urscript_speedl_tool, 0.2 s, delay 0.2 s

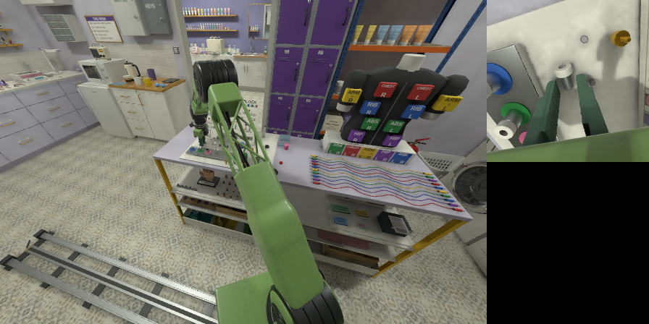R -280 629 936, -6 100 2, 28 0 96, 24. Base. Head -16 40. Camera 1495, 0 64 77, 100 0 0

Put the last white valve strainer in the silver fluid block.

speedl(in_tool([0.011, 0.000, -0.055, 0.01, -0.57, 0.00]), a=5)
rq_move(174)
set_base([0.000, 0.000, 0.00])
set_head([0.00, 0.00])
